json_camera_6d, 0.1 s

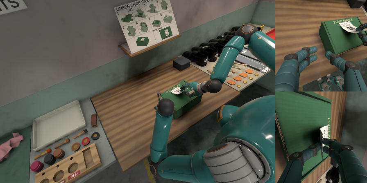R 311 -4 903, -30 10 95, -49 -87 -7, 0, tips 0 -6 144, 12 9 147, -12 9 147. L 154 92 793, 15 12 98, 93 -35 -10, 18, tips 0 18 145, 12 -17 147, -12 -17 146. Base. Camera 824, -14 -70 -70
{"right": {"position": [0.311, -0.004, 0.903], "rotation": [-0.818, 0.484, -0.311, -0.490, -0.869, -0.065], "gripper": 0.000, "thumb": [0.000, -0.006, 0.144], "index": [0.012, 0.009, 0.147], "middle": [-0.012, 0.009, 0.147]}, "left": {"position": [0.154, 0.092, 0.793], "rotation": [-0.333, -0.928, 0.165, 0.930, -0.352, -0.104], "gripper": 0.018, "thumb": [0.000, 0.018, 0.145], "index": [0.012, -0.017, 0.147], "middle": [-0.012, -0.017, 0.146]}, "base": [0.000, 0.000, 0.000]}

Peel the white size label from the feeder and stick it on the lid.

{"right": {"position": [0.309, -0.006, 0.906], "rotation": [-0.817, 0.485, -0.313, -0.532, -0.843, 0.084], "gripper": 0.004, "thumb": [0.000, -0.010, 0.144], "index": [0.012, 0.013, 0.147], "middle": [-0.012, 0.013, 0.147]}, "left": {"position": [0.154, 0.093, 0.793], "rotation": [-0.333, -0.928, 0.166, 0.930, -0.352, -0.104], "gripper": 0.018, "thumb": [0.000, 0.019, 0.145], "index": [0.012, -0.017, 0.147], "middle": [-0.012, -0.016, 0.146]}, "base": [0.000, 0.000, 0.000]}
